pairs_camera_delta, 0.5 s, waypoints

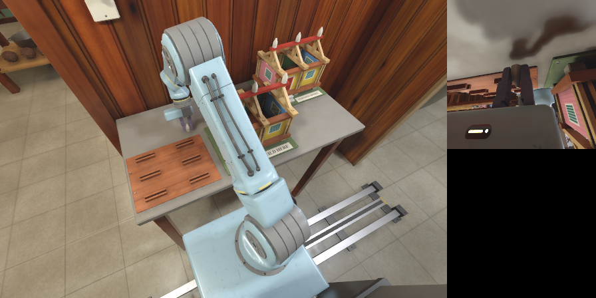R -136 -90 789, 15 82 56, 91 -33 24, 16. Base. Camera 610, 0 -58 -81

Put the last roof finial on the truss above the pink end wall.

position x=+27 y=-88 z=-145 grip=-15 | base forward=+0 left=+0 turn_left=+0.0
